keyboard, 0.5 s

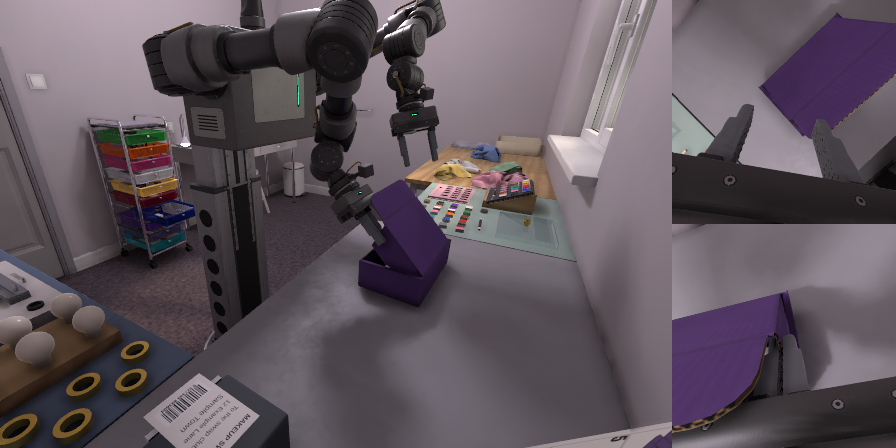R 104 302 638, 59 72 -37, -54 2 -84, 2. L 218 160 809, 21 90 -38, -98 20 -5, 60. Base. Camera 1197, 1 39 92, 100 -2 0

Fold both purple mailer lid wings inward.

R> x2 L> a27 f36 s82 i2 e30 l1
